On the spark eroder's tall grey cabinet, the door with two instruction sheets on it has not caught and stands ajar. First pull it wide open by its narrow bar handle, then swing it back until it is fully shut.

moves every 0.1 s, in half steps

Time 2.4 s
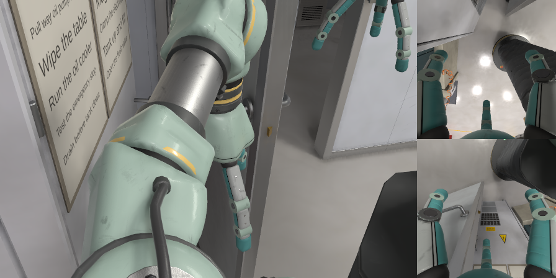C537 R571567414500600500447500415142t500418647i571541647m429541647e615538458 L503592343500600500553500585142t500582647i571459647m429459647e493552277

R501498498 L501498498t500499500i499501500m501501500
L503498497503500497500t500497501i496502502m504502502
L503500497506502492500t500492503i490506504m510506504
L504502495512502486500t500498501i497501501m503501501
R503498497 L502502494517504480500t500491502i488507503m512507503
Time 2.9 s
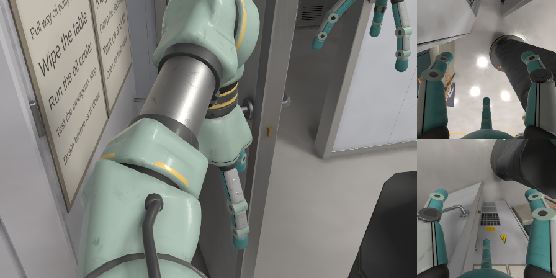C537 R571567414500600500447500415142t500418647i571541647m429541647e615538458 L504592343505600504554494584135t500577649i564463649m436463649e492554275

L504504493522504474500t500501498i502499497m498499497
L502504491527504471500t500500498i502499497m498499497
L500504487531502469500t500500498i503498497m497498497
L499502486534498469500t500496501i496502501m504502501
L496502486536496470500t500486502i483510503m517510503
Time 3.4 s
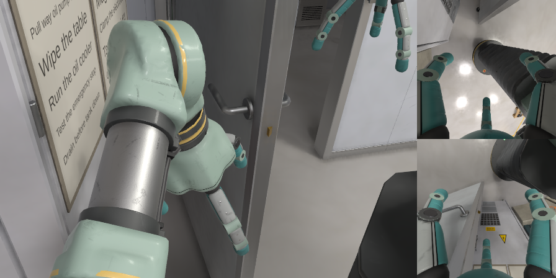C537 R570567414500600500447500415142t500418647i571541647m429541647e615539458 L504593342527593525550464579126t500572648i561465648m439465648e492565264

L496504489536492470500t500496500i496502501m503502501
R503498500 L496506489534488469500t500491500i490506501m510506501
L496510492533484470500t500504498i505497497m495497497
L497512495530480470500t500501498i504498497m497498497
L497516500529478472500t500497499i498502499m502501499
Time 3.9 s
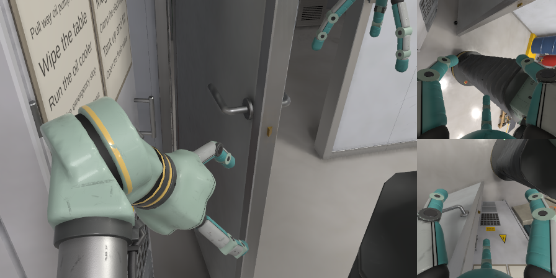C537 R570567414500600500447500415142t500418647i571541647m429541647e615539458 L503595341542575550531436570115t500566647i556467647m444467647e495579251

L498518506526474469500t500486500i485509500m515509500
L498520509523472470500t500495500i497502500m503502500
L500520513519472469500t500494500i494503500m506503500
L500522518517470467500t500503500i505497499m495497499
L501522524514470468500
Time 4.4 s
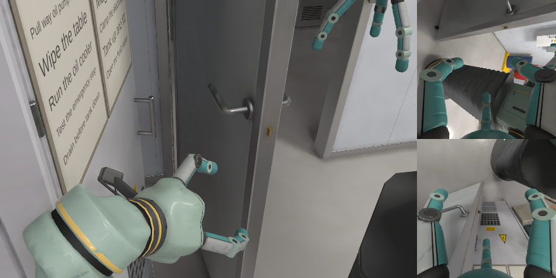C537 R570567414500600500447500415142t500418647i571541647m429541647e615539458 L502600344545556570499422562098t500558647i549472647m451472647e500589242

L501522527513470466500t500501500i502499499m498499499
L502522528513472466500
L503522531513470466500t500497500
L503522534511472465500t500496500i497501500m503502500
L500522537511472465500t500492499i492505500m508505500
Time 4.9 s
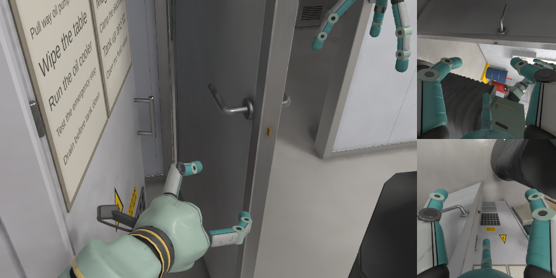C537 R570567414500600500447500415142t500418647i571541647m429541647e615539458 L502604351540538584466421551095t500555647i548472646m452472646e503596238

L499522538512472463500t500499500i497502500m503502500
L496520539512472463500t500491499i487508499m513507499
L495520540512472463500t500500501i499500500m501500500
L494520542512474463500t500501500i498501500m502501500
L492520543512474463500t500499500i503498500m497499500
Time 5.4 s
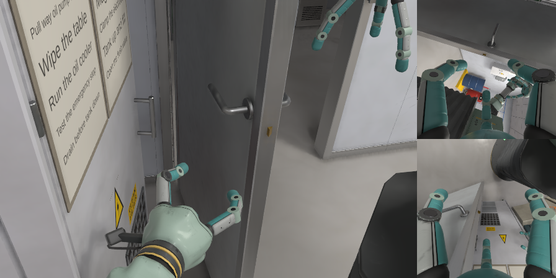C537 R570567414500600500447500415142t500418647i571541647m429541647e615539458 L500609360530519594436431534082t500552647i541476646m459476646e504604238

L490520546514474465500t500500499i499500500m501501500
L487520547514472465500
L486520548516472466500t500495499i492505499m508505499
L483520551516472466500t500495500i497502500m502501500
L481520554517472467500t500495500m501501500
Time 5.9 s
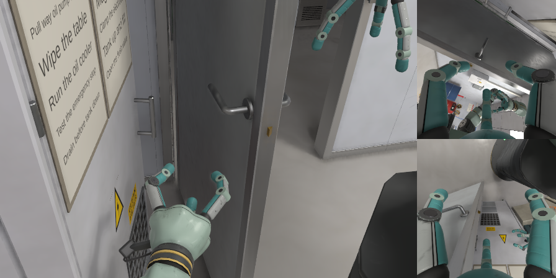C537 R570567414500600500447500415142t500418647i571541647m429541647e615539458 L496613371513503599415449512072t500546646i537479646m463479646e505614244

L478520557519470469500t500495501i500500501m500500501
L475520557520470470500t500496500i493504499m507504499
L474520562519468471500t500497500i497502500m503501500
L473522566520468473500t500494499i493504499m508504499
L474520572519466474500t500486497i485508496m515508496
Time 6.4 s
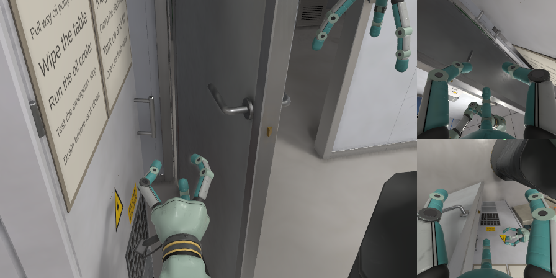C537 R570567414500600500447500415142t500418647i571541647m429541647e615538458 L489618385489488599406469486058t500539646i531482646m469482646e505626255

L474522575519464474500t500498500i498501500m502501500
L476522579517462477500t500493499i491505498m508505498
L479524584517460480500t500503502i504498502m496498502e530578617
L485522592514460480500t500501501i501500501m499500501e538578632
L491522597511458481500i503499502m497498502e549574643
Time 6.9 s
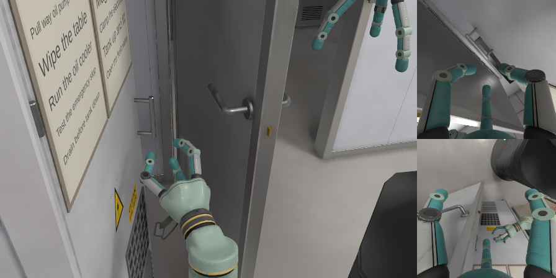C537 R571567414500600500447500415142t500418647i571541647m429541647e615538458 L483623403459480589411489457048t500535646i527485646m473485646e509642278

L500520597507460482500t500499500i499501500m501500500e552558646
L511518590501462483500t500492498i490505497m509505497
L516514577500468484500t500496500i498501500m502501500
L519510558498476487500t500497501i501499501
L514504536499484492500t500498500i497502500m502502500
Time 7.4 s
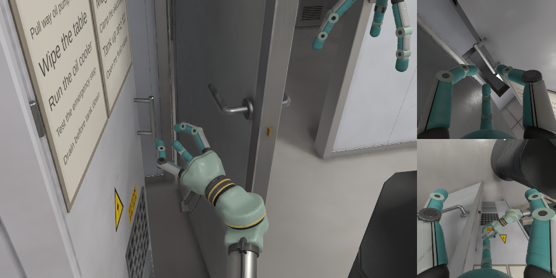C537 R571568414500600500447500415142t500418647i571541647m429541647e615538458 L484627421437485576423499436041t500530646i524486646m476486646e520652306

L507500516t500491498i488507496m512507496
Lt500498500i498501500m502501500
Lt500503501i506496502m495497502
Li509495503
hold
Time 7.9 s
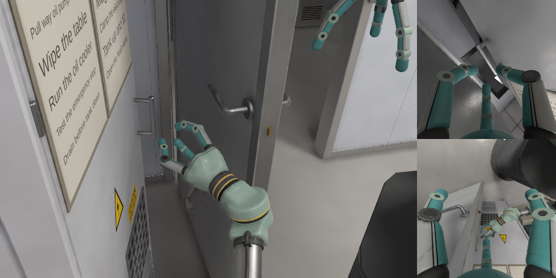C537 R571568414500600500447500415142t500418647i571541647m429541647e615538458 L485628422435486575425500434040t500529646i524486646m476486646e523653310

hold
L503494497
L501492496
hold
L501494496
hold
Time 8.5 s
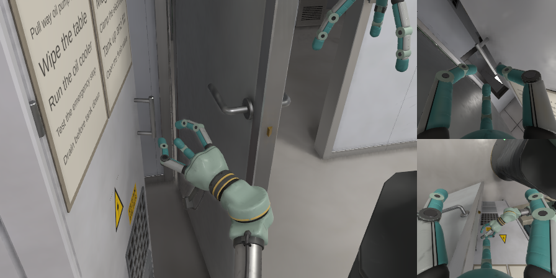C537 R571568414500600500447500415142t500418647i571541647m429541647e615539458 L485627422435486575424500434042t500529646i525486647m476486646e523653310

hold
hold
L493496505
L484494516
L474492531
L467492540500502500500
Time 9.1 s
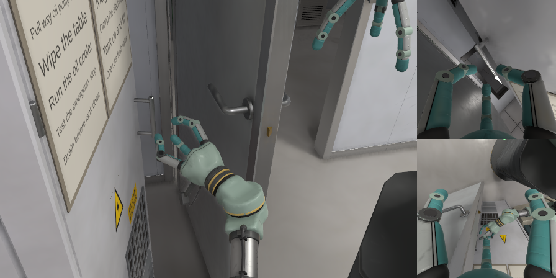C537 R571567414500600500447500415142t500418647i571541647m429541647e615539458 L482627426435486575424500434042t500529646i525486647m475486646e522651312

L467492540
L468490535
L476492529
L478492523
L482492521
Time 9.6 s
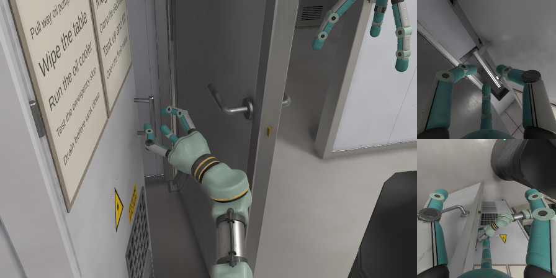C537 R571568414500600500447500415142t500418647i571541647m429541647e615538458 L475625433436486575424500435042t500529646i525486647m475486646e520647319

L483492517
L488494511
hold
hold
Lt500497500i496502500m503502500
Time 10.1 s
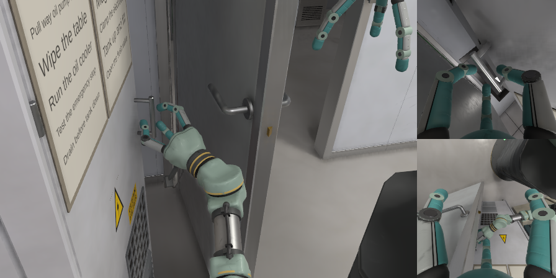C537 R571568414500600500447500415142t500418647i571541647m429541647e615538458 L473625436436486575424500435042t500529646i525486647m476486646e520645322

Lt500496500i495503500m504502500
Lt500496500m504502500
Lt500496500i495503500m504502500
Lt500496500i495503500m504502500
Lt500496500i495503500m504502500
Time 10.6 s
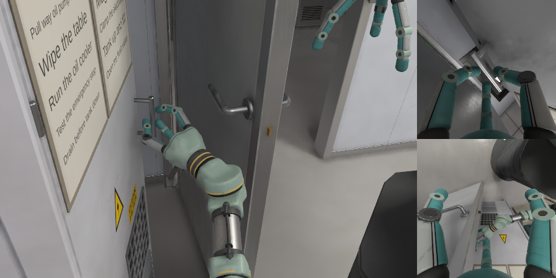C537 R571568414500600500447500415142t500418647i571541647m429541647e615538458 L473625436436486575424500435027t500522646i517490647m481489646e520645322

Lt500496500i495503499m504503500
Lt500496500i495503499m504503500
Lt500496500i496503500m504503500
Lt500496500i501500500m504502500
Lt500496500m504502500
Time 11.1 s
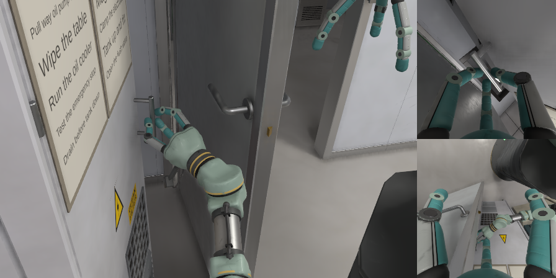C537 R571568414500600500447500415142t500418647i571541647m429541647e615538458 L473625436436486575424500435016t500517647i514492647m487492647e520645322

Lt500501500m505503500
Lt500495498i492505497m506504497
Lt500485492i479513488m518511488
Lt500475485i471517478m526516478
Lt500473483i477516480m523516479
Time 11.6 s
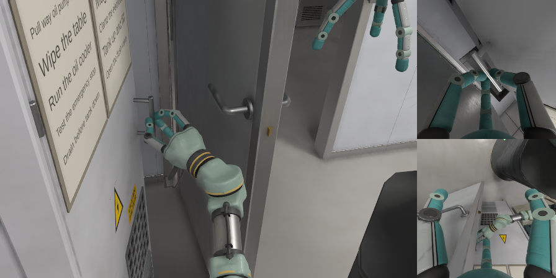C537 R571568414500600500447500415142t500418647i571541647m429541647e615538458 L473625435436486575424500435004t500514645i505494643m494494644e520645322

Li476516479m525517477
Lt500479488i480514483m521515481
Lt500484491i484512487m517513486
Lt500488494i489510491m512510490
Lt500492497i493507496m508507495
Lt500496499i498504499m502504498
L504498498t500497499i500503500m501503499
L515498497500504500500e494496495
L532496493500508500500t500495498
L557496488502514501500
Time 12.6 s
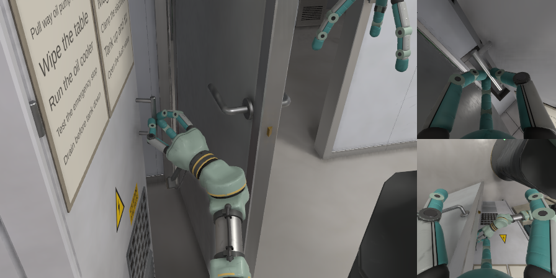C537 R571568414500600500447500415142t500418647i571541647m429541647e615538458 L476625435438486577422500437006t500516646i507495644m493495645e519645321

L578496482502518501500
L598496473502526501500
L613496465502532501500
L618496456502538501500e484510432
L619496451500540500500e478502427
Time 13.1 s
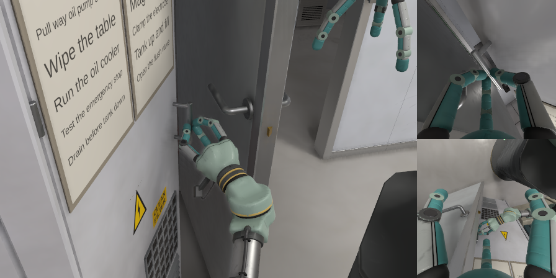C537 R571567414500600500447500415142t500418647i571541647m429541647e616539458 L498625428455485588411500454006t500516646i507495644m493495645e519649310

L616496443500542500500e472494424
L614496439500544500500
L608496434502546501500
L603496430502546501500
L597496428500546500500
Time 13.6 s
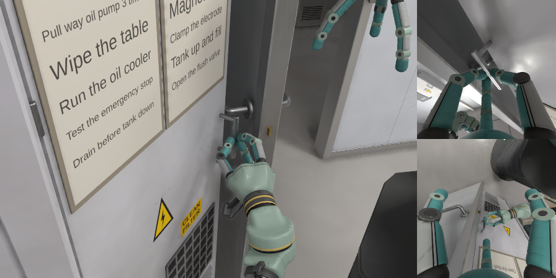C537 R570567414500600500447500415142t500418647i571541647m429541647e615539458 L522625415484485598401500484006t500516646i507496644m493496645e513647293

L593496424500546500500
L588496420500548500500
L584498419500548500500
L578496417500548500500
L575496414500546500500
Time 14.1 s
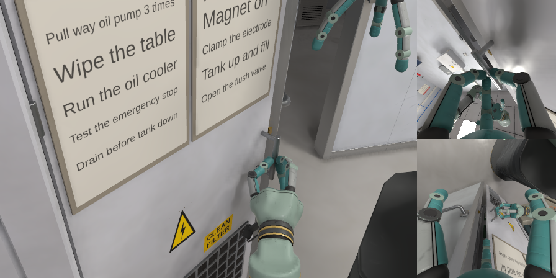C537 R570567414500600500447500415142t500418647i571541647m429541647e615539458 L539625397517485597402500517005t500516646i507496644m493496644e510642275

L570496410500546500500
L567496408502548501500
L561496405500548500500
L559496406499546502500
L552496410499542502500
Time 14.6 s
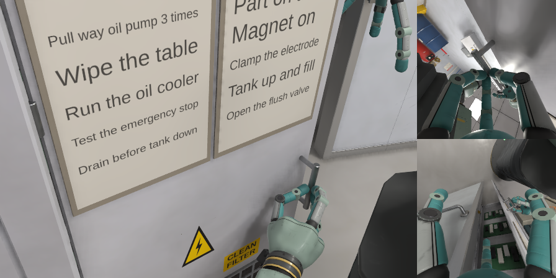C537 R570567413500600500447500415142t500418647i571541647m429541647e616539458 L552625376548486587412500548005t500515646i507496644m493496644e510636258

L545496418502538501500
L537496434500532500500
L530496452500524500500
L522496474500516500500
hold
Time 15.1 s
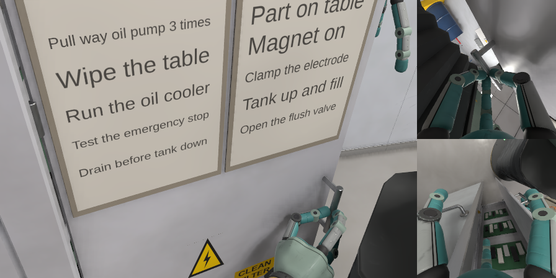C537 R570567413500600500447500415142t500418647i571541647m429541647e616539458 L557625364562486577422500563005t500515645i507496644m493496644e511631249

hold
hold
L508496515500498500500
L503496531500490500500
L493496555500482500500
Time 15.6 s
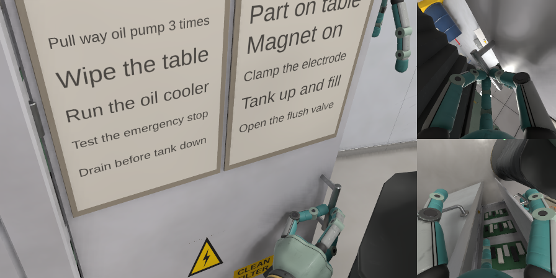C537 R570567413500600500447500415142t500418647i571541647m429541647e616539458 L556625367559486579420500560005t500515645i507495644m493495644e511631250

L486496572500474500500
L475498589502466501500
L467498598502460501500
L461496603500456500500
L453496602501454498500
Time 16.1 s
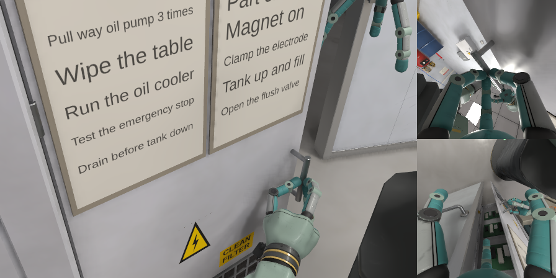C537 R570567413500600500447500415142t500418647i571541647m429541647e616539458 L547625386536486592407500536005t500515646i507495644m493495644e509637262

L447496600501454498500
L444496597500454500500
L437496593500454500500
L434496591500454500500
L425496589500454500500
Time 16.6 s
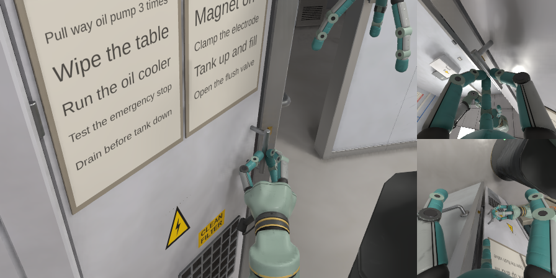C537 R570567414500600500447500415142t500418647i571541647m429541647e615538458 L532625406502485599400500502005t500515646i507495644m493495644e510643279

L421496585500454500500e515520591
L413496581500454500500
L407496579500454500500
L400496575500454500500
L394496570500456500500
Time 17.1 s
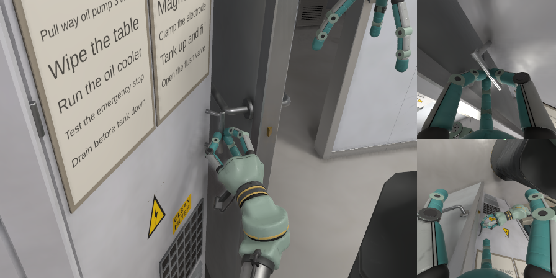C537 R571567414500600500447500415142t500418647i571541647m429541647e615538458 L510625422469485594405500468005t500515646i507495644m493495645e514648298

L389496563500458500500e522502586
L386496558500460500500e517492585
L382496550500460500500e513486581
L380496543498462499500
L377496535498466499500
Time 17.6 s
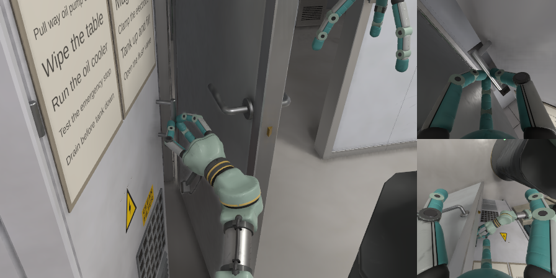C537 R571567414500600500447500415142t500418647i571541647m429541647e615539458 L484625433443485581419500442006t500515646i507495644m493495645e518647315

L375496528498470499500
L375496521498474499500
L379496513498478499500
L393496506498482499500
L409496502498488499500
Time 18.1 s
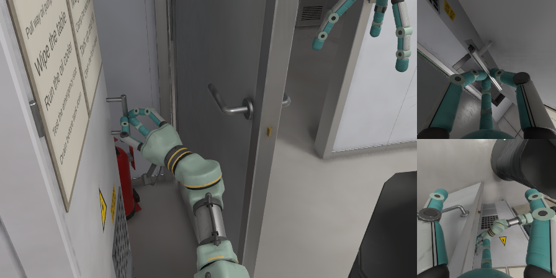C537 R571567414500600500447500415142t500418647i571541647m429541647e615538458 L457625436429486569430500428005t500515646i507495644m493495645e517639327

L433496501498492499500
L452496498
L464496499498498499500
L472496500
L474496499498498499500
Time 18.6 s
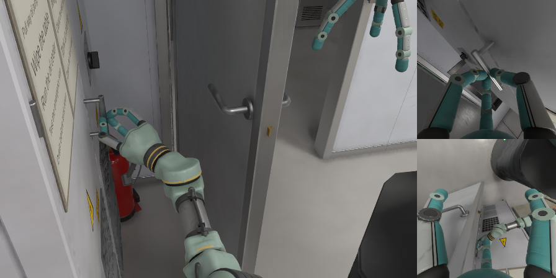C537 R571567414500600500447500415142t500418647i571541647m429541647e615539458 L447625435427487567433499426005t500515646i507495644m493495644e515635330

L474496499
L476496501t500497499m502504498
Lm502503499
Lt500498500m502504498
hold
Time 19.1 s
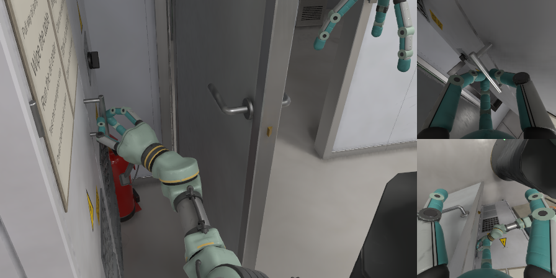C537 R571567414500600500447500415142t500418647i571541647m429541647e616539458 L445625436427488567433499426007t500515645i506492644m493492645e515633331

hold
L494496498t500494498i499506498m503506498e495490503
L504494493t500495498i498505498m503505498
L508494491t500500499i499501499m501501499
Lt500502500i500498500m499499500
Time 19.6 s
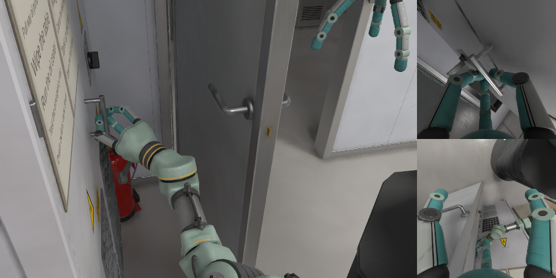C537 R570568414500600500447500415142t500418647i571541647m429541647e615538458 L444625437426488567433499426009t500515646i508492645m493491645e514632331

R504496495 Lt500503500i501498500m498499500
Lt500504500i502498500m497499500
Lt500505500i504498500m496498500
L500498494t500512501i514494501m485494501
R500498497 Li515495501m484495501
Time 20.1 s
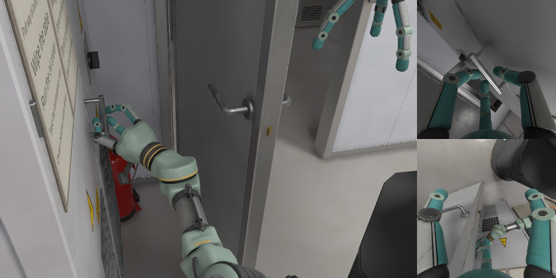C537 R571567414500600500447500415142t500418647i571541647m429541647e616538458 L445625436426488566433499426029t500525646i516487646m483487646e514632331

L501496496i512497501
Li507499501m494499501
Lt500501500
hold
L504496495i501500500
L510498488
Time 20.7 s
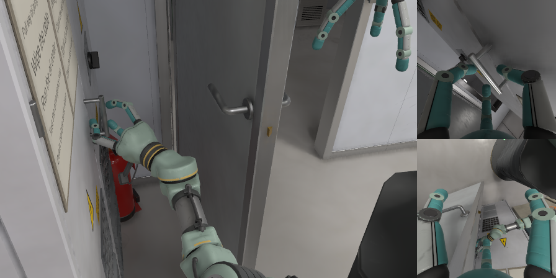C537 R571567414500600500447500415142t500418647i571541647m429541647e616538458 L445625436426488567433499426043t500530647i525485647m474485647e514633331

L524500478
L539504463
L556504453t500503500i503498500m497499500
L569506443
L576506441t500503500i503498500m497498500
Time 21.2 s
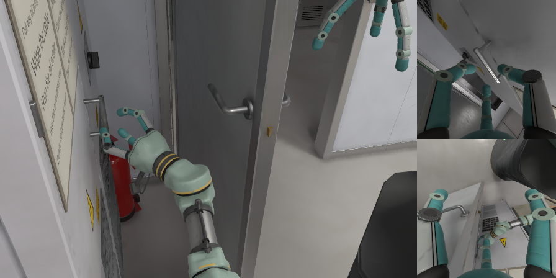C537 R571567414500600500447500415142t500418647i571541647m429541647e616538458 L454626429426488567433499426048t500532647i528484647m472484647e515640322

L576508444t500504500i503498500m497498500
L572506448i503498500m497498500e522540453
L560504459t500505500i504498500m495497500e518530463
L544502469e513520475
L525502482e510512488
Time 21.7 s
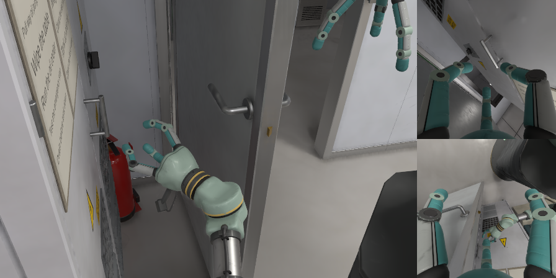C537 R571567414500600500447500415142t500418647i571541647m429541647e615538458 L468628419426488567433499426060t500538647i533481647m467481647e519649311

Li501499500e504506495
hold
hold
hold
hold
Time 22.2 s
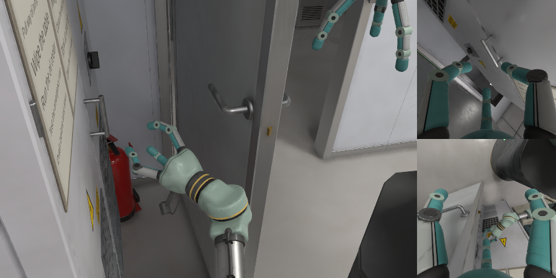C537 R571567414500600500447500415142t500418647i571541647m429541647e615538458 L469629418426488567433499426062t500539647i533480647m466480647e520650310

hold
hold
hold
hold
hold
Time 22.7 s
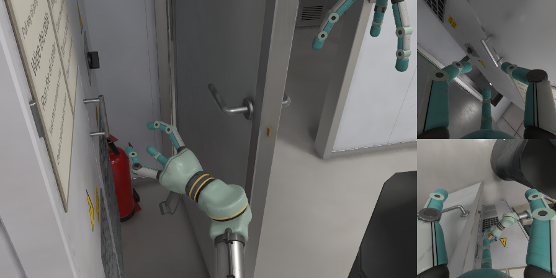C537 R571567414500600500447500415142t500418647i571541647m429541647e615538458 L469629418426488567433499426062t500539647i533480647m466480647e520650310

done
